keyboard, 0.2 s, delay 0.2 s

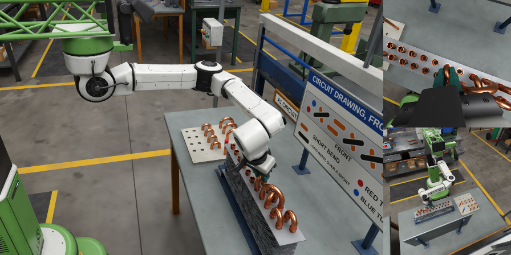R 237 645 713, 34 88 32, 69 -1 -73, 15. Base. Camera 856, 1 55 84, 100 -2 0

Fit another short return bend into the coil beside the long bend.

> f3 x15
